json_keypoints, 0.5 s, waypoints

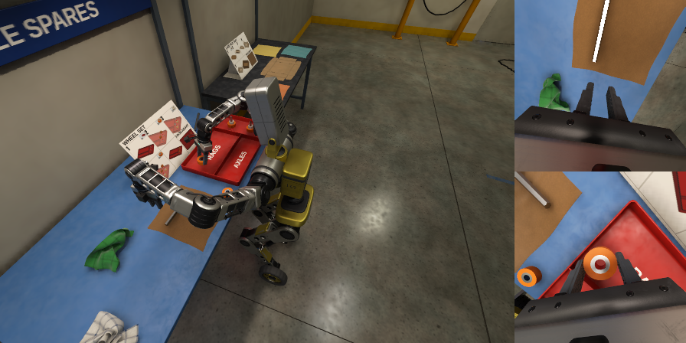R 447 19 97, 14 21 -97, 84 -54 0, 55. L 419 405 203, 0 0 -100, -100 0 0, 25. Base. Camera -159 777 1005, 24 -63 -74, -94 -35 0
{"right": {"points": [430.1, -6.0, 212.9, 415.4, 39.6, 96.7, 478.2, -1.0, 96.8]}, "left": {"points": [419.6, 405.3, 322.7, 397.0, 404.6, 202.7, 441.5, 404.8, 202.6]}, "base": [0.0, 0.0, 0.000]}

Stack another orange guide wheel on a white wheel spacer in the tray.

{"right": {"points": [438.1, -198.7, 241.4, 445.2, -154.4, 125.2, 481.7, -210.5, 125.3]}, "left": {"points": [419.6, 405.2, 322.5, 397.0, 404.6, 202.6, 441.5, 404.8, 202.4]}}
